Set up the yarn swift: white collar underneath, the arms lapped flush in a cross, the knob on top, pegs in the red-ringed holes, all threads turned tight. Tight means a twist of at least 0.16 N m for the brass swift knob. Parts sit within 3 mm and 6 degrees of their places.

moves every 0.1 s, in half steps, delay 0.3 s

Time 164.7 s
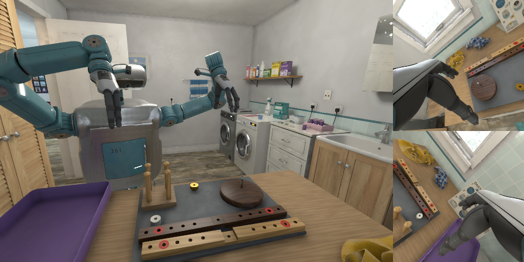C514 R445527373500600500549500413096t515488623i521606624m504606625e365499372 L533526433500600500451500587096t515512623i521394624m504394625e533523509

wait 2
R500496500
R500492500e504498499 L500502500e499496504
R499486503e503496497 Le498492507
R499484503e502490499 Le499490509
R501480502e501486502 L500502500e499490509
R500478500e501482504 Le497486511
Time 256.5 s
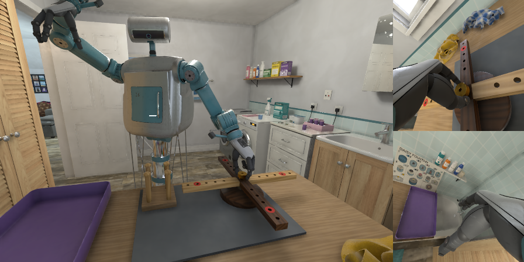C514 R391469410500600500465500406096t515488623i521606624m504606625e347447476 L548586403501600499445501584020t515478625i515429625m506457574e538551496

L500500500501602502500t500484496i502519495m500500497
L500500500501598502500i503519495m500500497e563420453
L500500500501596502500m500500497
L500500500500598500500m500500497
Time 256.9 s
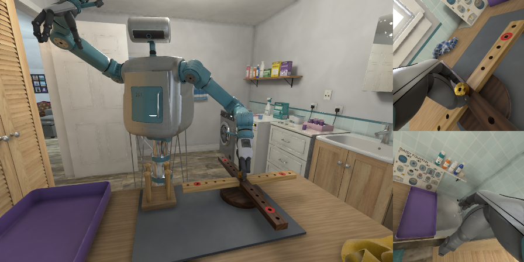C514 R392468410500600500465500406096t515488623i521606624m504606625e347447476 L549586403500600500515500599016t516475624i514431625m506457571e557533499

L500500500500606500500
L498500501501612502500m500500497
L497500499501614502500
L497500499498612501500
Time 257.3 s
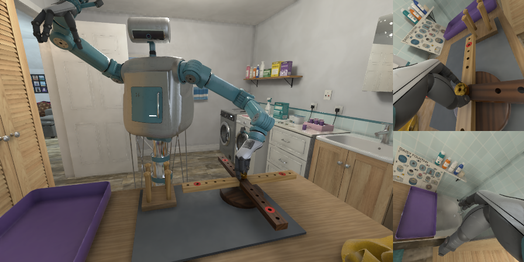C514 R391468410500600500465500406096t515488623i521606624m504606625e347448476 L549586403500600500575500566016t516475624i515431625m507457567e567521488

L500500500498608501500t500482495i503517495m500499498
L500500500499606498500
L500500500499610498500
L500498500499602498500
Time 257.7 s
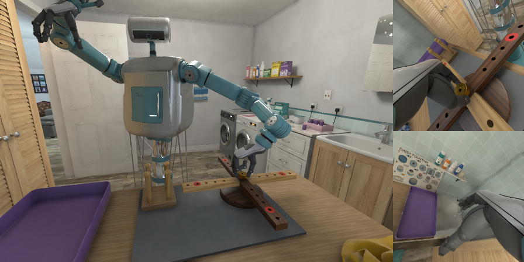C514 R392468410500600500465500406096t515488623i521606624m504606625e347448476 L549586403498600500600502491017t516476624i515432625m507457564e565518466

L499498498502564499500
hold
hold
Lt500483496m500499500
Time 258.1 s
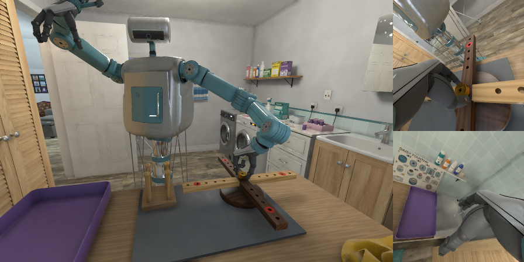C514 R391469410500600500465500406096t515488623i521606624m504606625e347448476 L549586403499600501568501427017t516476624i515432625m507456563e557519450

L498498501500496500500t500492498i501508498
L498498501500490500500t500501500i500499500m500501500
L500500500500472500500m500501500
L500500500498450501500t500501500i500498500
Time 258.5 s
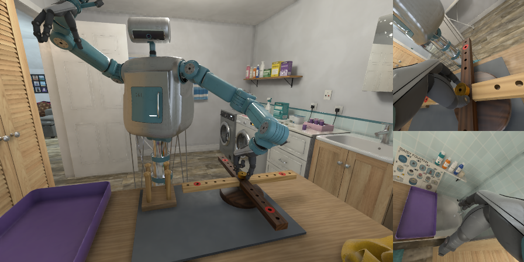C514 R392468410500600500465500406096t515488623i521606624m504606625e347448476 L549586403499600501565502424017t516476624i515432625m507455563e555520447

L500500500500424500500t500501500i500498500
L501500502500406500500t501503500i500497500
L501500502500398500500
L498500501500398500500m500500501
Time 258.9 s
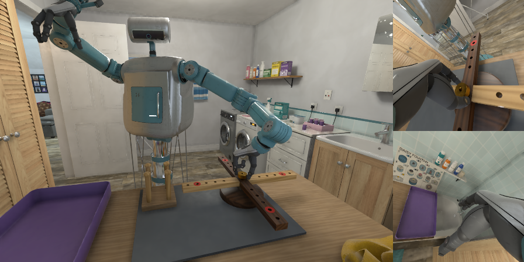C514 R391468410500600500465500406096t515488623i521606624m504606625e347448476 L549586403499600501579501439021t515478624i515429625m507456563e558519451

L498500501500398500500t500501500i500499500m500501505
L500498500498394501500i500499500m500501507
L503498501498394501500m500501507
L503500501500396500500i500499500m500500506
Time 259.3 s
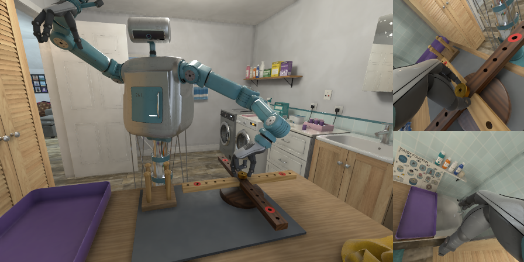C514 R391468410500600500465500406096t515488623i521606624m504606625e347448476 L548586403499600501599500514024t516481624i515427625m507456563e566517467

L501500502500400500500m500499504e485524580
L498500501498402501500m500499503e462558573
L499500498498402501500e446578561
L499500498498398501500
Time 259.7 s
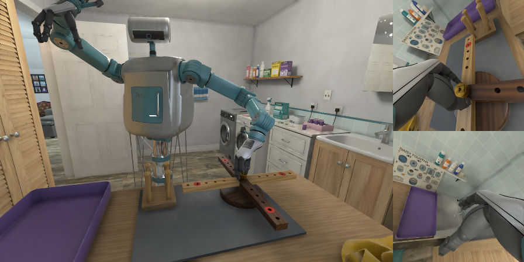C514 R391468410500600500465500406096t515488623i521606624m504606625e347448476 L549586404500600500563500578025t516481624i515426625m507457572e568518487

L501498497500392500500
L501500497500388500500
L502500499499400498500
L500500500499440498500
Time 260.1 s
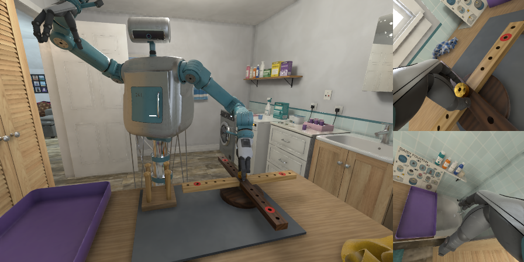C514 R391468410500600500465500406096t515488623i521606624m504606625e347448476 L548586404500600499496501600025t516481624i515425625m507456574e558532499

hold
hold
hold
hold
